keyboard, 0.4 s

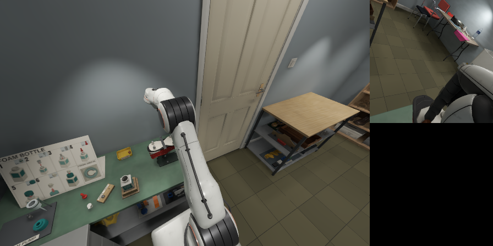R -46 622 634, 5 100 -4, 91 -6 -42, 0, tips 21 50 176, 23 81 178, 10 62 92, -14 58 81, -31 59 74. Base. Camera 835, 0 65 76, 100 0 0

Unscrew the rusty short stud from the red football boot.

> d1 w1 q34 middle 0 2 -2 ring 0 2 -2 little 0 0 -1
